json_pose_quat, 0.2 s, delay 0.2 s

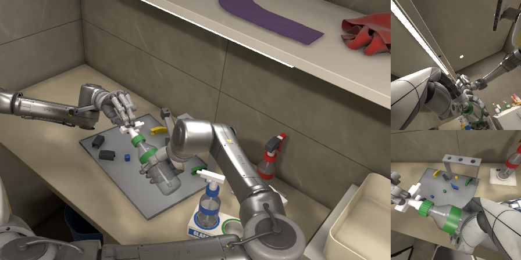R 493 16 193, -59 47 -66, 77 11 -62, 11, tips 17 38 129, 19 69 131, 6 62 130, -11 69 130. L 519 141 257, -4 -95 -30, -10 31 -95, 10, tips 16 -35 134, 26 -62 135, 9 -61 135, -11 -47 60. Base. Camera 29 -606 976, 55 55 -63, 75 -65 10
{"right": {"position": [0.493, 0.016, 0.193], "rotation": [0.410, -0.666, -0.620, 0.062], "gripper": 0.011, "thumb": [0.017, 0.038, 0.129], "index": [0.019, 0.069, 0.131], "middle": [0.006, 0.062, 0.130], "ring": [-0.011, 0.069, 0.130]}, "left": {"position": [0.519, 0.141, 0.257], "rotation": [0.047, 0.028, -0.807, 0.589], "gripper": 0.010, "thumb": [0.016, -0.035, 0.134], "index": [0.026, -0.062, 0.135], "middle": [0.009, -0.061, 0.135], "ring": [-0.011, -0.047, 0.060]}, "base": [0.000, 0.000, 0.000]}

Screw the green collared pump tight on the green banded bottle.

{"right": {"position": [0.495, 0.015, 0.194], "rotation": [0.411, -0.667, -0.618, 0.063], "gripper": 0.000, "thumb": [0.020, 0.076, 0.110], "index": [0.021, 0.042, 0.122], "middle": [0.006, 0.057, 0.129], "ring": [-0.011, 0.062, 0.128]}, "left": {"position": [0.515, 0.139, 0.258], "rotation": [-0.196, -0.295, -0.756, 0.550], "gripper": 0.000, "thumb": [0.013, -0.067, 0.120], "index": [0.022, -0.046, 0.129], "middle": [0.006, -0.046, 0.128]}}
